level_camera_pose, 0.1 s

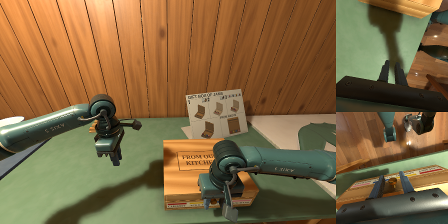R 147 441 210, 1 100 -1, -100 1 -4, 40. L -181 354 308, 0 100 0, 4 0 -100, 15. Base. Camera 516, 0 46 89, 100 0 0
R537610302501600499400501496040 L455588327500600500504500400015 B500500500

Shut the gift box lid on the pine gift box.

R537607303
